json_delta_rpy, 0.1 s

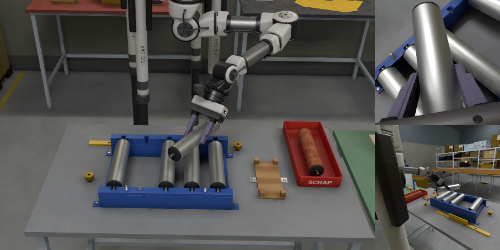R 701 -90 157, 45 -55 -70, -77 -64 1, 47. Base. Camera 1815 -417 989, -80 22 -56, 25 97 1

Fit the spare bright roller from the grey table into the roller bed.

{"arm": {"position": {"x": -3.0, "y": -20.6, "z": 0.0}, "rotation": {"roll": -0.2, "pitch": -0.2, "yaw": 4.4}, "grip": 0.34}}
